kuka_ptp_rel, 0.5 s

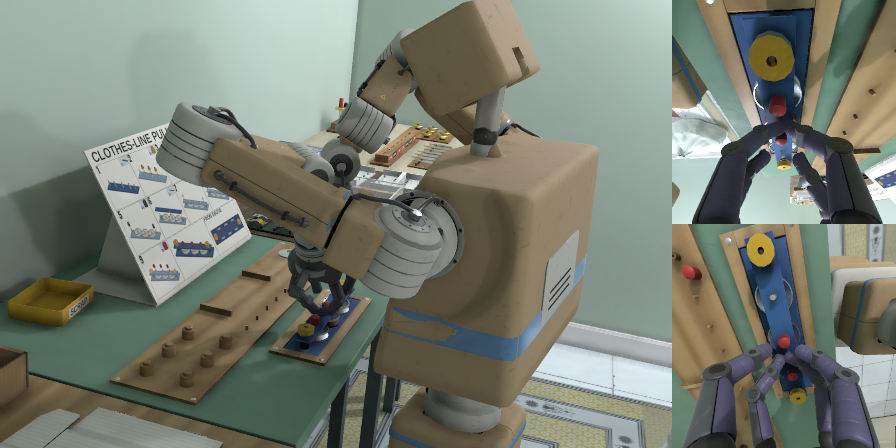R joints 132 -10 -108 108 -54 28 36, 277 -8 69, 0 0 -100, -100 7 0, 26, tips 0 -22 146, 0 21 146. L joints 114 15 -104 134 -51 -9 38, 276 21 42, 9 -43 -90, 98 19 1, 0, tips 0 8 143, 0 -6 144. Torso joints 373. Base. Camera -325 1147 635, 44 -84 -32, -87 -49 9

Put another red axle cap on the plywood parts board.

R: PTP_REL {A1 -3.33, A2 -1.46, A3 -2.04, A4 0.13, A5 0.69, A6 -3.90, A7 0.37}
R: GRIP(26.0)
